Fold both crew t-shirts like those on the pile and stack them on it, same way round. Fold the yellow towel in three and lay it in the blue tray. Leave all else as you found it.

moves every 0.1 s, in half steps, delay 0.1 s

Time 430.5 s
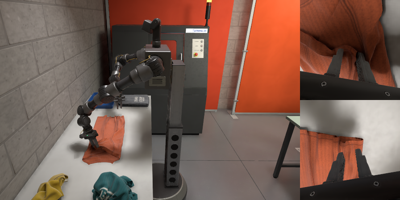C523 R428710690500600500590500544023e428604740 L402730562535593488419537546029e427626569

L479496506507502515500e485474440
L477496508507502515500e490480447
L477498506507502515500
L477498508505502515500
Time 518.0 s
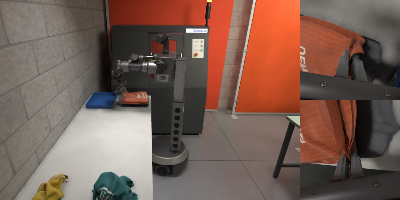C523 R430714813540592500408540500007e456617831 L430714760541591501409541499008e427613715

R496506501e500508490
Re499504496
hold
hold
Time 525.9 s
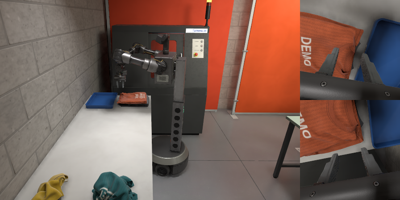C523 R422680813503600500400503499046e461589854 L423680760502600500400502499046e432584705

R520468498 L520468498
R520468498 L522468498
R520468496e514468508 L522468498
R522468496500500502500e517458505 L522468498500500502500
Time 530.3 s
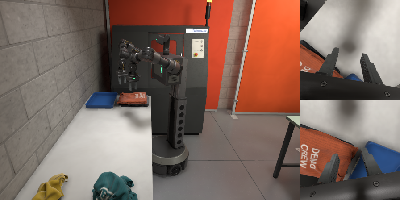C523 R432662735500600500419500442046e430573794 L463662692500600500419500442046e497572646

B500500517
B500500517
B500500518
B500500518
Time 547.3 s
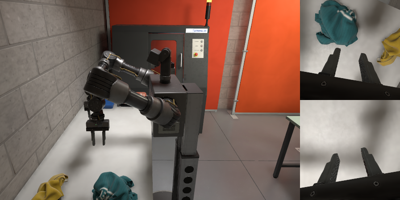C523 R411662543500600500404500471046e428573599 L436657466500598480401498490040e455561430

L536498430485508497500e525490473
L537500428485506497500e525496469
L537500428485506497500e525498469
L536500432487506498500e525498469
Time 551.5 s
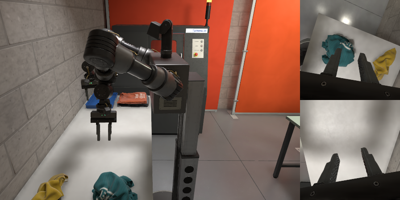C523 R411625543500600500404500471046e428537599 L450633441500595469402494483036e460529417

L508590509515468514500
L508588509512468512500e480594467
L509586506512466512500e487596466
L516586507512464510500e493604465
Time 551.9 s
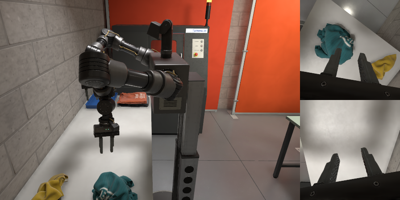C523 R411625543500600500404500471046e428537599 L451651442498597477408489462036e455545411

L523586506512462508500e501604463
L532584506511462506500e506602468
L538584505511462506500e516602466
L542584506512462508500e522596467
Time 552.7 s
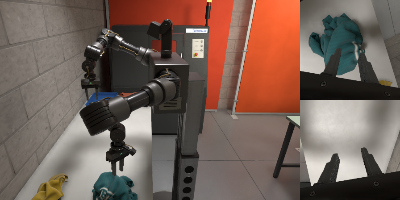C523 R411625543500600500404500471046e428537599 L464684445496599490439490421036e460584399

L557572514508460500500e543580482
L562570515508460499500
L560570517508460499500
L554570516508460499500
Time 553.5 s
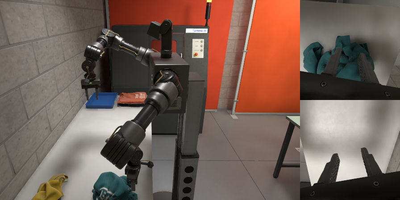C523 R411625543500600500404500471046e428537599 L483712450500600499486499401036e476611394

L507546507500488500500e506530511
L503526506500492502500e501516508
L500510502
hold
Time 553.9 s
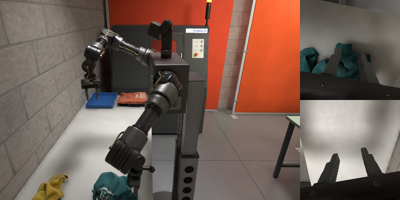C523 R411625543500600500404500471046e428537599 L485722451500600499495499400036e478618396

hold
hold
L499510504500494500500
L496522509500486498500
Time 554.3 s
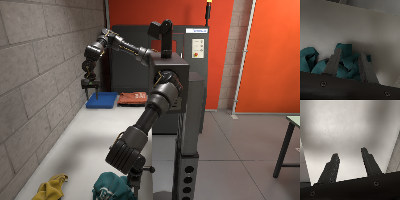C523 R411625543500600500404500471046e428537599 L485722451499600500495500400036e478617396

L496530509500480498500
L495530507500480500500
L497528505500482500500
L498530502502486500500
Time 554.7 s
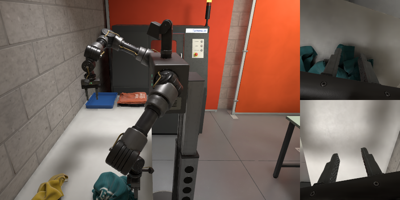C523 R411625543500600500404500471046e428537599 L484727452500600500506500400036e478621398

L500530502502488500500
L502528500500490500500
L500518500
hold
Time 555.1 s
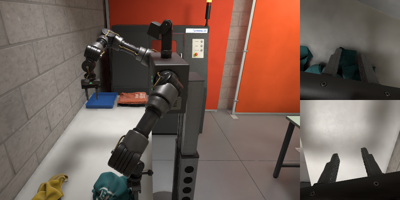C523 R411625543500600500404500471046e428537599 L484732453501600500515500401036e479624400

hold
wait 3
L500502500
L500504500
hold
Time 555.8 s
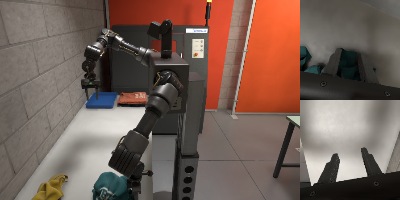C523 R411625543500600500404500471046e428537599 L484733453500600500516500401036e479625400

hold
L500504500
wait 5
L500504502500500500490
L499506506500500500490
L498504511500500500490
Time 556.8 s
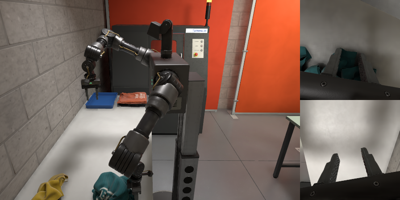C523 R411625543500600500404500471046e428537599 L484734453500600500516500401036e480625400

L496504513500500500490
L498504511498500500490
L499504506498500498490
L500506502500500498492
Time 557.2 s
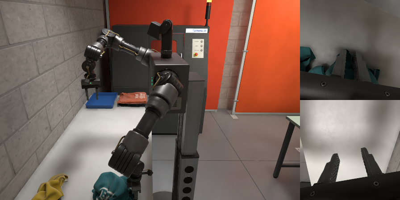C523 R411625543500600500404500471046e428537599 L483734455500600501516501401016e479626401

L500506500500500500493
L502506498500500500500
hold
hold
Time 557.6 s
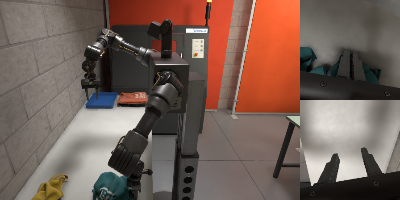C523 R411625543500600500404500471046e428537599 L483734455500600500516500401004e478626401

R501502506500508500500 L500496500500502498500
R503504514500516500500 L500486500500504498500
R505504526500526500500 L498472502500506500500
R506504533500532500500 L498458502500508500495
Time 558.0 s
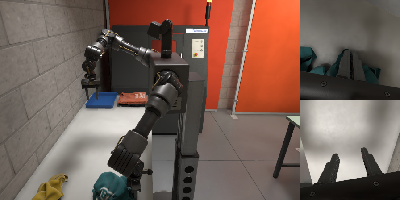C523 R411625544500600500403500475046e428537601 L483733455500600500515500401003e478626401

R509506539500538500500e502500534 L495448505500510500500
R512508541500542500500e508488531 L491444506498510500500
R510508541500544500500e508488533 L489444506498510500500
R509506539500544500500 L489444506500510498500
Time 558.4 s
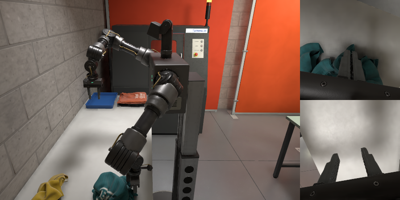C523 R413627551500600500400500499046e429537607 L482724456500600500509500400003e476621400

R509506539500544500500 L487442508500510498500
R509506539500544500500 L485440509500512500500
R511508539500542500500 L479440510498516500500e454464515
R511508539500540500500 L478440510498522500500e450460517
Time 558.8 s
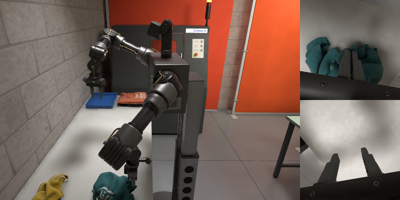C523 R414628558500600500404500528046e429537614 L480712457500600500502500400003e471616400

R511506539500538500500 L470438512498526500500e447456522
R511504539500540500500 L463438511498528502500e453452519
R513506538500538498500 L456438512498528502500
R513506536500538498500 L452436515498528502500
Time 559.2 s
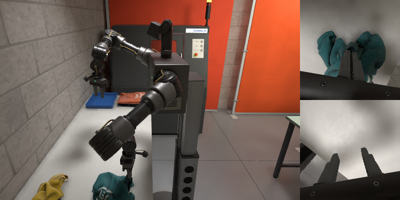C523 R416629565500600500415500552046e430539622 L474701459499600500486500401003e462607404

R513506536500538500500 L446434516500528502500
R511504537502540500500 L444434517500526502500
R513506536502540500500 L442434517498526502500e461430522
R513506534500538500500 L443434519498528502500e457414530
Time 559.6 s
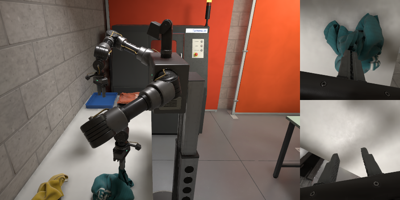C523 R419630572500600500431500572046e432541629 L464688462498600500469499405003e455596407

R513506534500538500500 L444432519498528502500e464412527
R511504535500538500500e515492528 L447430520498528502500
R512506532500538500500e519482523 L453432519498526502500
R512504530500538500500e519484525 L454432517498526502500
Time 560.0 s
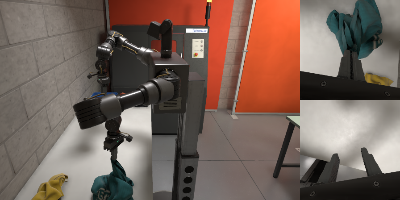C523 R421631579500600500452500587046e434541635 L454675466496600499452497412003e448581412

R511504528498538498500e516498532 L458430516499524506500e492422520
R511504526495536497500 L459430518500522508500e492414524
R511506526495534497500 L459428520498520511500
R511508528495534497500 L457428520498518511500
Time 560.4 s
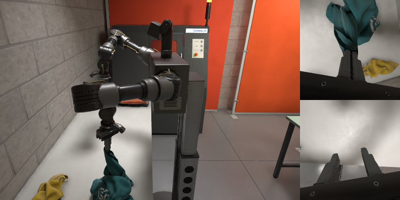C523 R423632584501600499475501597046e437540641 L446662469492600500439495421003e446567415

R511506526495534497500 L457426520498518511500
R511506524495534497500 L457428518498518511500
R510506521495534497500 L459428518498520513500e509434517
R510506522495536497500 L459426520498520513500e514420522
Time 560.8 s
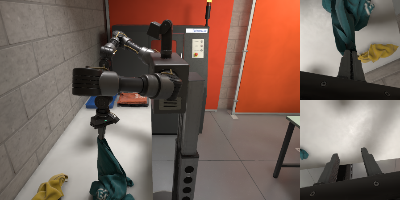C523 R425634589502600495497505600046e441543648 L437648473485599500430490429003e447555418

R510506522493534497500 L461424522498518513500e518420521
R511506524493534497500 L464426523498518511500e519436515
R509506525495534497500 L466424523498518511500e520446510
R508506523495534497500 L467424520498520511500e522452508
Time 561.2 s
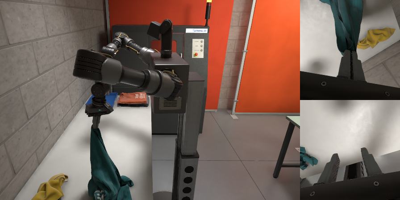C523 R427635594502600491520509598046e444546655 L430634477478597501423483438003e450541421

R508504519495534497500 L469424520498520513500e524452508
R508504519495534497500 L473422519498520513500
R508504521495534497500 L477422521498518513500
R506506523495534497500 L482422522498518511500
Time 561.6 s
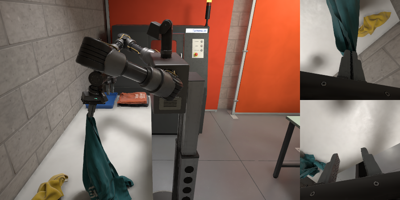C523 R428636598502599487542511590046e449548661 L424620481471596503417476449002e454531423

R506506523493536497500 L486422521498518511500
R504504522493534497500 L490422520498518513500
R506504519493532495500 L490420520499516518500e535456504
R506504519492530491500 L492420520500514522500e539456503
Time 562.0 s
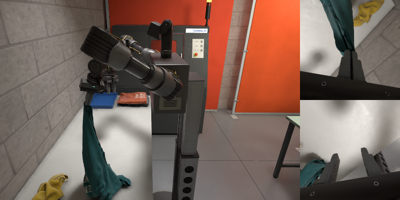C523 R429637602500599483562513578046e454552667 L421605485464593506414470459002e459524424

R506504519492530489500 L493418520500512524500e539458501
R506504521492530489500 L495418519500512524500e538464497
R506502519492530491500 L493418520500512524500e538466497
R506504519492530491500 L493418520500512524500e538468497
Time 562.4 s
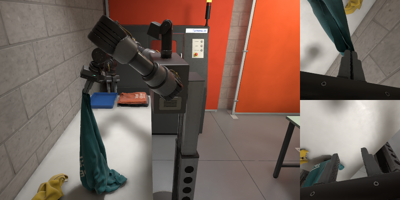C523 R430638606502597478577513563046e459555673 L420589488452587509416457467002e466516424

R504502520492530491500 L493416520503512526500e538472495
R504504520490530490500 L495414519503512526500e538474495
R506504519490530490500 L495416517500512524500e536478495
R503504518492530489500 L495414517500512524500e534478496
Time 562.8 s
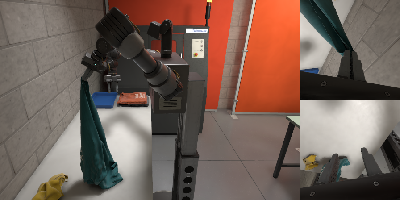C523 R431638609503596471588511546046e465558678 L418574492439578515422444472002e474510423

R503502518492530491500 L493414520501512526500e534480496
R501502518492530491500 L495414519501512526500
R503502518490530492500 L495412519501512526500
R501502518490530492500 L497412519502512524500
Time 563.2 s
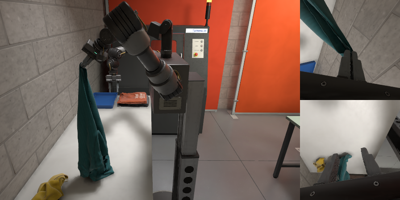C523 R432639613503594466596507527046e471562682 L417558496429567520430432478002e480507422

R501502516492528491500 L497416517502512524500
R501502516492526491500 L497424515502510522500
R500500512495520493500 L496436511501508518500
R500500510495516495500 L498452509501506514500e516492499
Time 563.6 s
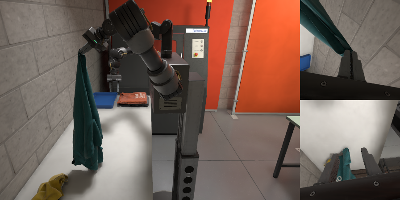C523 R432639616501592460600502508046e477565685 L417542499421556527439423482002e484505421

L499472506
L500488502
L500498500500500502500
hold
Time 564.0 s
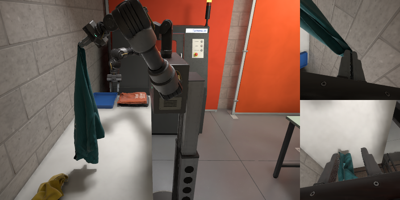C523 R432639618500591458600500501046e479567686 L417535500419551529443419484002e486504421

hold
hold
hold
hold
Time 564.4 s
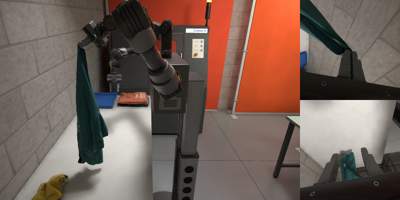C523 R432639617500591458600500501046e479567686 L416536500419551529444419484002e486504421

hold
hold
hold
hold
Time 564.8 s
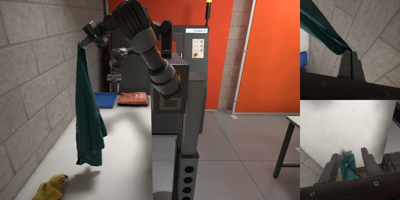C523 R432639618500591458600500501046e479567686 L416536500419551529444419484002e486504421

L502498500
R500500500500502500500
hold
hold
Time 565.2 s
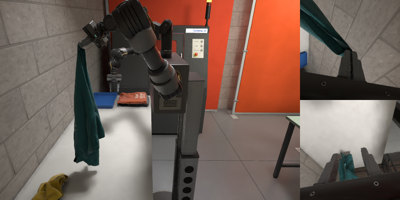C523 R432639617500591458600500501046e479567686 L416536500419551529444419484002e486504421

R502500500
hold
hold
R500500500
